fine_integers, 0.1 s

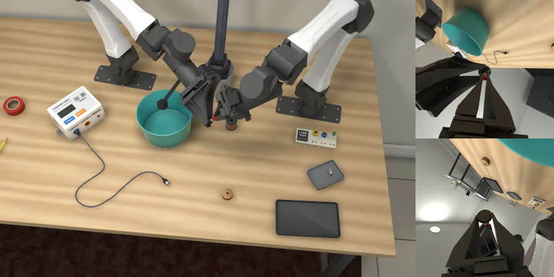R 272 23 168, 54 76 -36, -75 23 -62, 29. L 268 57 185, 23 -78 -59, 82 48 -32, 9. Camera 926 191 1188, -50 -13 -86, -22 98 -1
27209,2306,16836,-14559,12925,1445,2852,26822,5661,18484,10053,21334,-8987,938

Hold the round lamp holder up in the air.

27269,2319,16912,-14521,12914,1445,2364,26849,5652,18598,6059,23706,-10643,603
